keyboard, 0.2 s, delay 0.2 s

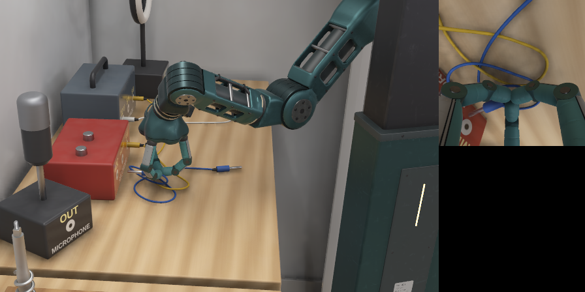R -103 619 1112, -7 100 0, 51 3 -86, 2, tips 0 -9 136, 6 3 135, -10 6 137. Base. Camera 649, 1 44 90, 100 -3 0

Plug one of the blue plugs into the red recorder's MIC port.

> a6 r1 s7 x2
